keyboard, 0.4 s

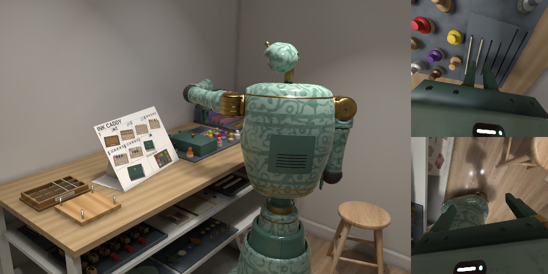R 596 917 1863, 0 100 0, 100 0 -5, 110. L 6 632 2146, 0 100 0, -78 0 62, 17. Base. Camera 1573, 1 32 95, 100 -2 0

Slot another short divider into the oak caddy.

B 4 -3 0.0
